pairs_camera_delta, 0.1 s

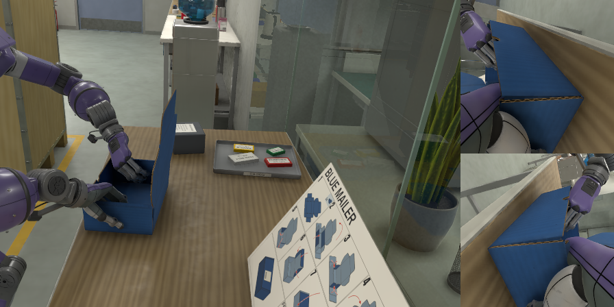R -269 166 1023, 61 71 35, 1 -44 90, 4, tips 14 36 123, 21 54 123, 4 55 124, -13 55 121. L -264 69 1244, 65 65 41, -6 -49 87, 6, tips 13 -36 123, 21 -57 124, 5 -57 124, -12 -57 122. Base. Camera 636, 8 -90 -42

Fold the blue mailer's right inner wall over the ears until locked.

R: position x=-1 y=+3 z=+2 rotation rx=-0.4 ry=+0.6 rz=-1.3 grip=-4 thumb thumb_x=+3 thumb_y=+26 thumb_z=-11 index index_x=-1 index_y=-7 index_z=-4 middle middle_x=+0 middle_y=-5 middle_z=-2 ring ring_x=+0 ring_y=-4 ring_z=-1 | L: position x=+0 y=+9 z=+5 rotation rx=+0.1 ry=+0.5 rz=-1.1 grip=-6 thumb thumb_x=+3 thumb_y=-10 thumb_z=-3 index index_x=+0 index_y=+2 index_z=-1 middle middle_x=+0 middle_y=+2 middle_z=-1 ring ring_x=+0 ring_y=+1 ring_z=-1 | base forward=+0 left=+0 turn_left=+0.0
